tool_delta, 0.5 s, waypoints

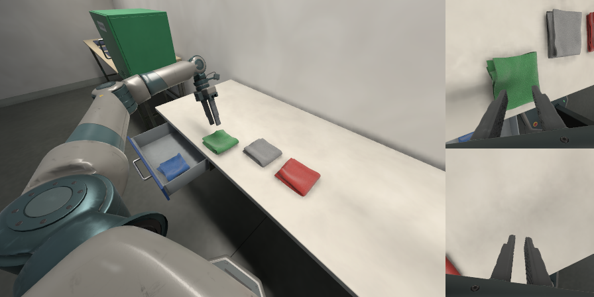R 592 364 106, 0 100 0, 6 0 -100, 18. L -41 448 613, 29 90 -32, 61 -43 -67, 46. Base. Head 32 46. Camera 1365, 0 72 69, 100 0 0

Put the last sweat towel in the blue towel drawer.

R500500500500500500500 L497579560575501500500
